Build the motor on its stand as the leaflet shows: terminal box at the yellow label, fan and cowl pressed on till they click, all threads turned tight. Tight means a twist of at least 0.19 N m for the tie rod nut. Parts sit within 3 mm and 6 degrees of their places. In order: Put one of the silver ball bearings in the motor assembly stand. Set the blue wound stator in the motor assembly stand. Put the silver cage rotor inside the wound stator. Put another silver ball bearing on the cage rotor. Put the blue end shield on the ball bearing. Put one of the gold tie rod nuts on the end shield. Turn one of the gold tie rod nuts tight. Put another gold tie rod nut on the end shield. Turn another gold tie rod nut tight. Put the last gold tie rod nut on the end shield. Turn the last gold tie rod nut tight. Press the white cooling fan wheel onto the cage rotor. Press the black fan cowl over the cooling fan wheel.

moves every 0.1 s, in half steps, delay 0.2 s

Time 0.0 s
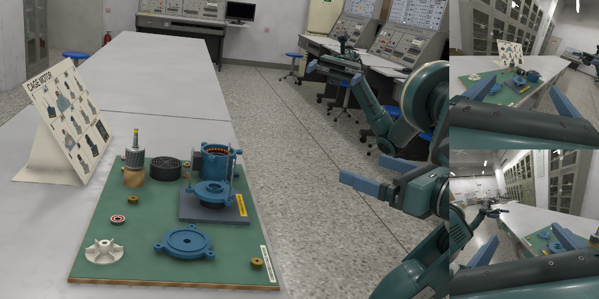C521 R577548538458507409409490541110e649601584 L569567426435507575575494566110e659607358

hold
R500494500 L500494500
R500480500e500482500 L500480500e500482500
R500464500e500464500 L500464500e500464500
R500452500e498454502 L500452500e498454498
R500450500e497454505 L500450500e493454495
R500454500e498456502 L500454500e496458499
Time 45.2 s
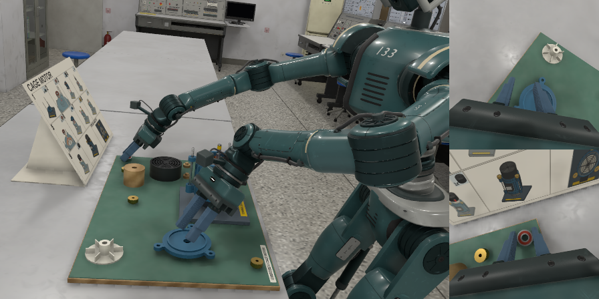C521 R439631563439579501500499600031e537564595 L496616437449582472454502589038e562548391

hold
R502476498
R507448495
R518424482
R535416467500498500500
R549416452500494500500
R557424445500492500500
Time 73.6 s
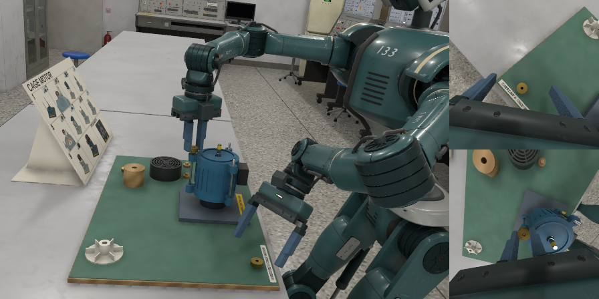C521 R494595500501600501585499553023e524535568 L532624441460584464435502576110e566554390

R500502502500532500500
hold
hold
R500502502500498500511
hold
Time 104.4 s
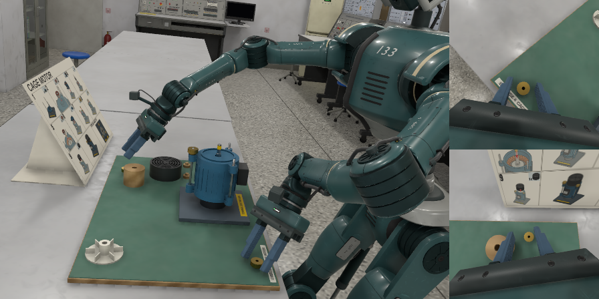C521 R444621539443580481466499594041e531548592 L532632441460584464435502576046e566558391

hold
hold
hold
L500500500500500500464
hold
hold
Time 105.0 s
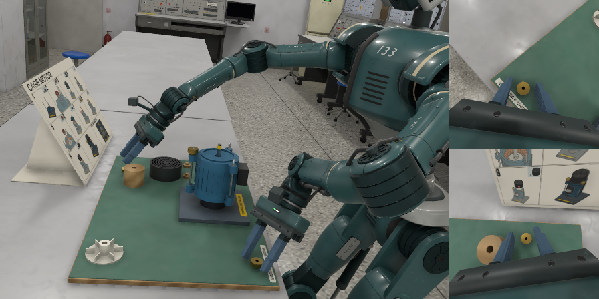C521 R444623539443579480465499594041e531549591 L532632441460584464435502576046e566558391

hold
hold
hold
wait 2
L500480502500502500500
L497458506500504500500
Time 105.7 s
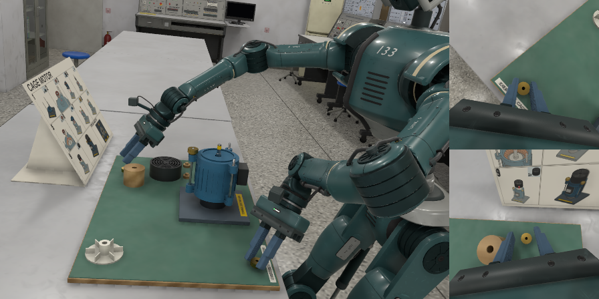C521 R444623539443579480465499594041e531549591 L532632441460584464435502576024e566558391

L492436521500510500500
L486424541500520500500e475462510
L481422558500532500500
L476428570500542500500
L475432576500546500500
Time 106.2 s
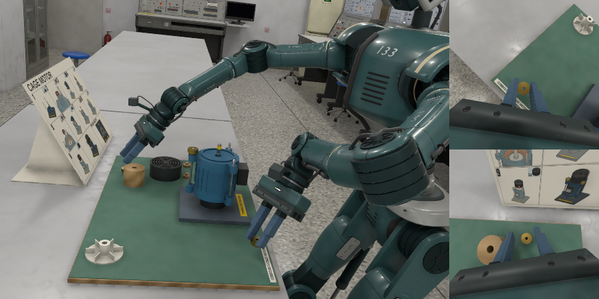C521 R444623539443579480465499594041e531549591 L530619446457584468442501582024e564552391

L475436578500546500500
L475438580500548500500e469456531
L474440582500548500500
L474442586500548500500
L474448584500546500500
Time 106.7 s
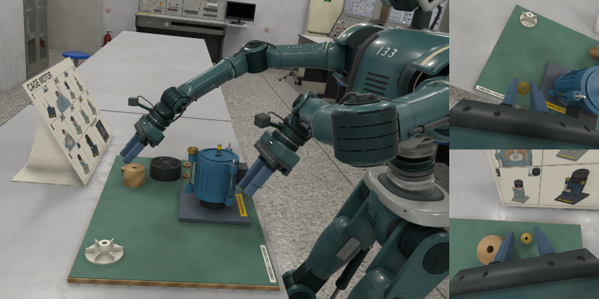C521 R444623539443579480465499594041e531549592 L523599468447584490485502599024e553539399

L477462574502538500500
L482478561502526500500
L488498541500514500500
L494512522e488502517
Le495502506
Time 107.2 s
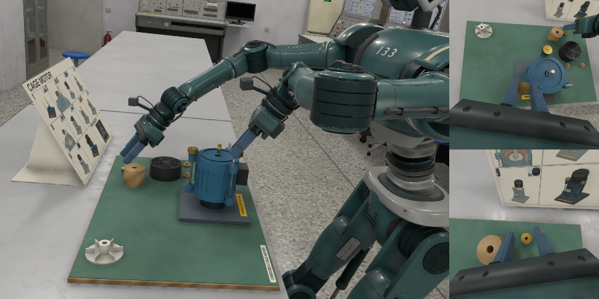C521 R444623539443579480465499594041e531549592 L517589486447585508518502598024e548535407

L500504500502500502500
hold
L500500500500500500500
L500500500
hold
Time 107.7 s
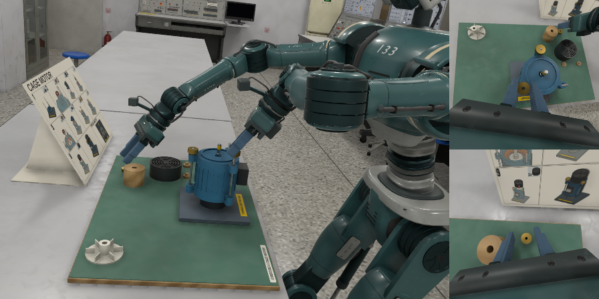C521 R444623539443579480465499594041e531549591 L516591489447584510520501598024e547535409

L500504500
L500508500
L500510500
L500508500
L500506500
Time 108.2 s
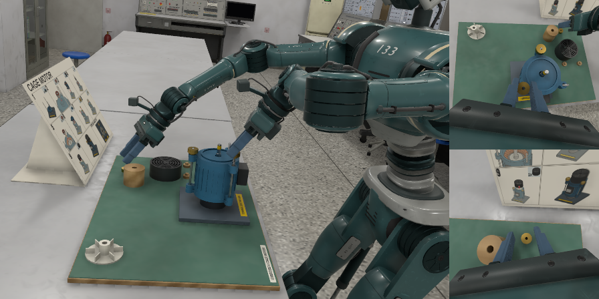C521 R444623539443579480465499594041e531549591 L516592489447584509520501598024e547536409

L500504500
hold
L500502500
hold
hold
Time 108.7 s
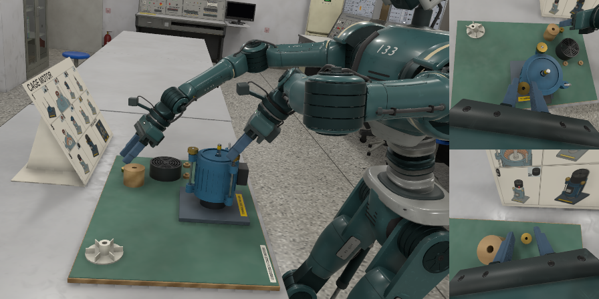C521 R444623539443579480465499594041e531549591 L516593489447584509520501598024e547537409

L500506500
L500510500
L500510500
L500508500
hold
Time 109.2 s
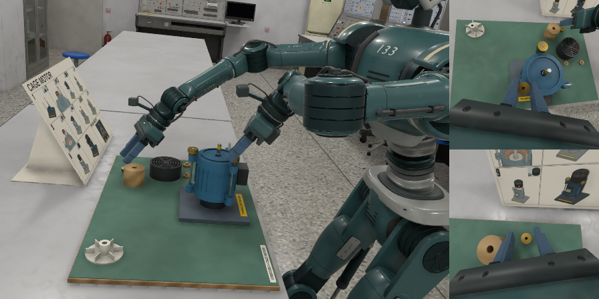C521 R444623539443579480465499594041e531549591 L516595489447584509520501598024e547538409

hold
L500502500500500500512
hold
hold
hold
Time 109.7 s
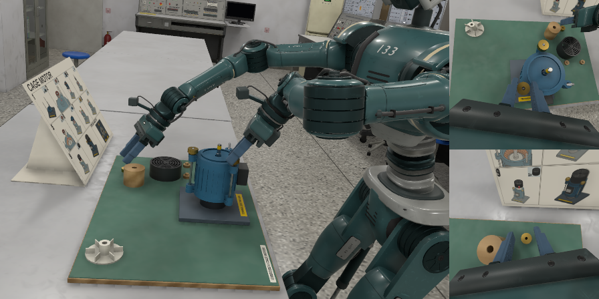C521 R444623539443579480465499594041e531549591 L516596489447584509520501598031e547538409

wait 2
L500500498499476488500e486492527
Re498496500 L502502496498448474500
L504500496501426464500
L506500497508412457500
L510504497516408455500
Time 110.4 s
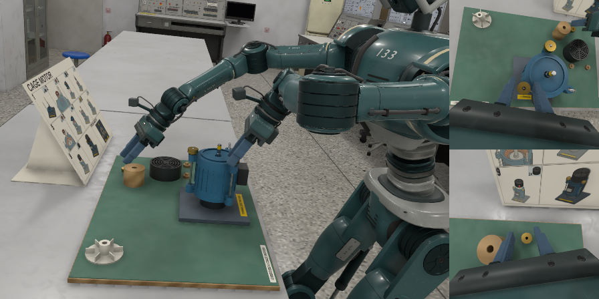C521 R444623539443580480465499594041e531549592 L517596489454589500501501600036e544537414

L508502501522406460500
L506500503525406470500
L504500502524408480500
L502500500515420489500
L500500500504438496500
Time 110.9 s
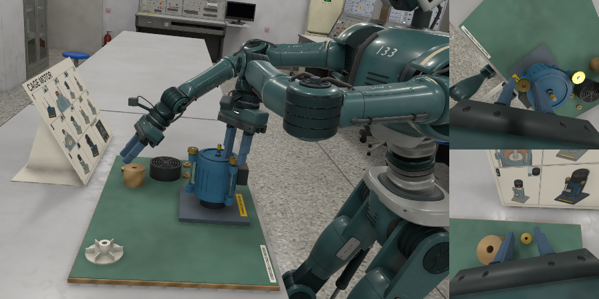C521 R444623539443579480465499594041e531548591 L519596489498600496420501560036e543545418

L500500502500466500500
hold
L500500500500498500500
hold
hold
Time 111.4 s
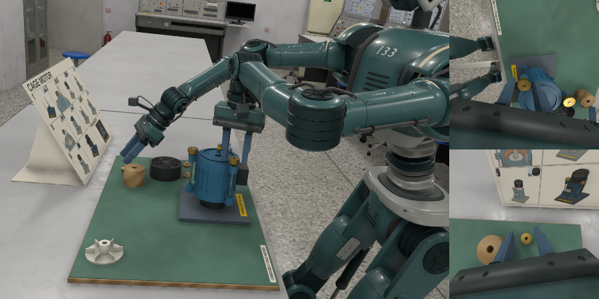C521 R444623539443579480465499594041e531548591 L519596489501600500403501526036e543546418

L500500500500500500475
hold
hold
hold
L500500500500508500500
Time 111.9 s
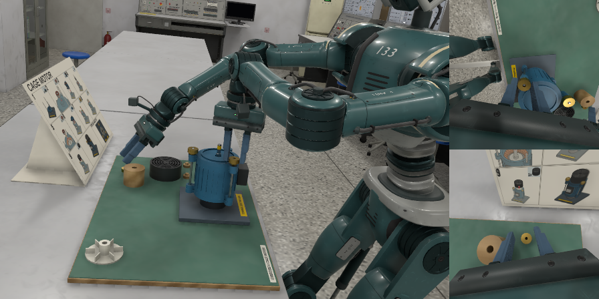C521 R444623539443579480465499594041e531548591 L519596489501600500403501525025e543546418

L500500500500540500500
L500502500500574500500
L500502500500596500500
L500500500500606500500
L500500500500612500500
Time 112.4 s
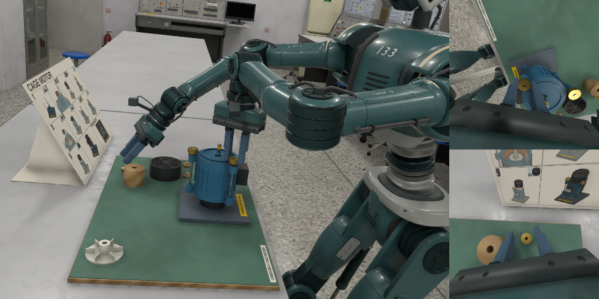C521 R444623539443579480465499594041e531548591 L519596489501600500414502551024e543546418

L500502500500612500500
L500500500500612500500
L500500500502612500500
L500500500502612500500
L500500500500612500500
